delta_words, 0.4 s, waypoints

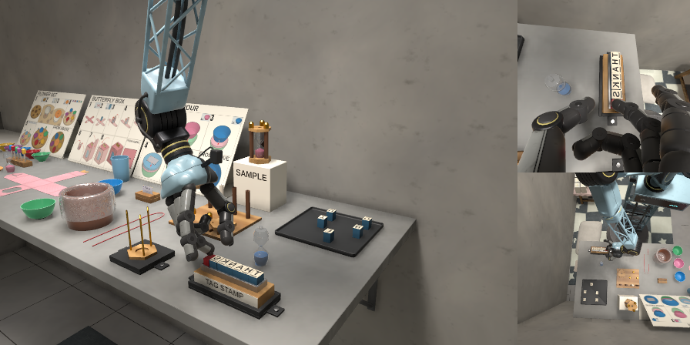R -86 342 692, 42 81 -40, -61 -7 -79, 28, tips 0 -27 176, 30 91 178, 0 24 179, -30 -25 119. Base. Camera 423, 0 29 96, 100 1 0

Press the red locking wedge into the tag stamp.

R left 2 up 17 near 2 tipaway 0 open 6t500500500m500505500r500500500 B500500500
